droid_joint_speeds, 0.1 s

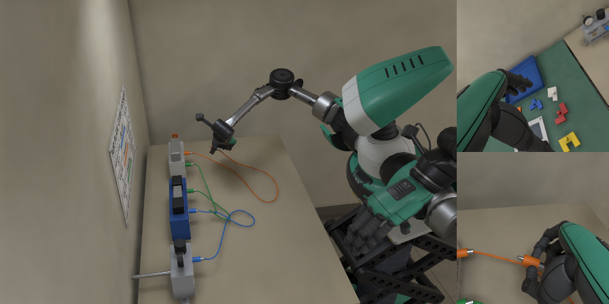R joints 129 59 -121 102 -108 111 -5, 519 -422 88, 33 -26 -91, -65 -76 -1, 2, tips 18 34 106, 19 58 108, 7 45 63, -10 42 56, -22 42 51. L joints 16 92 58 110 100 -111 24, 357 401 377, 0 0 -100, -100 0 0, 96, tips 15 12 123, 21 -106 124, 4 -106 125, -13 -107 122, -28 -104 102. Torso joints 155. Base. Camera 752 881 939, -18 -82 -54, -97 23 -3

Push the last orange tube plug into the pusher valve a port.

[-0.12, -0.39, 0.19, 0.20, 0.12, 0.01, 0.12, 1.00, 0.000, 0.000, 0.000, 0.000, 0.000, 0.000, 0.000, 0.000, 0.000, 0.000, 0.000, 0.000, 0.000, 0.000, 0.000, 0.00, 0.00, 0.00, 0.00, 0.00, 0.00, 0.00, 0.00, 0.000, 0.000, 0.000, 0.000, 0.000, 0.000, 0.000, 0.000, 0.000, 0.000, 0.000, 0.000, 0.000, 0.000, 0.000, 0.000, 0.000, 0.000, 0.00]
